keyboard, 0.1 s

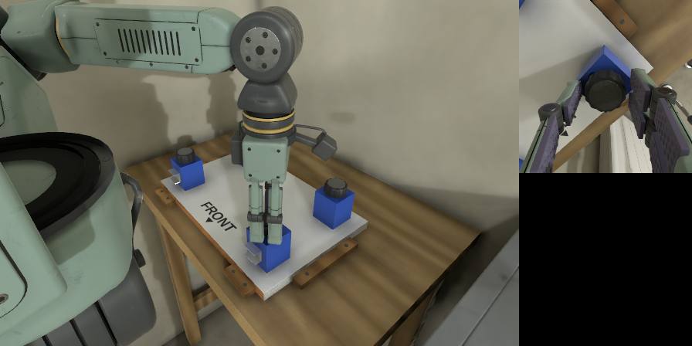R 8 309 354, 0 100 0, -15 0 -99, 49. Base. Camera 410, -1 54 84, 100 2 0

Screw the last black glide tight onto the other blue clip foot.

> q13
